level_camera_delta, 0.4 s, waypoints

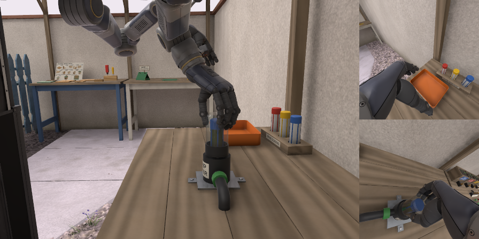R 87 152 657, -1 100 0, 82 1 -57, 46, tips 15 17 124, 21 79 126, 3 78 125, -12 72 122, -28 75 109. L 101 10 978, 43 88 -21, -43 -1 -90, 96, tips 15 12 123, 21 -106 124, 4 -106 125, -13 -107 122, -28 -104 102. Base. Camera 1156, 0 22 98, 100 2 0

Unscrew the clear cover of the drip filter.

R501499500501397500486t502528493i500482497m501489498r500500500l500500500 L501501500500500500500 B500500500
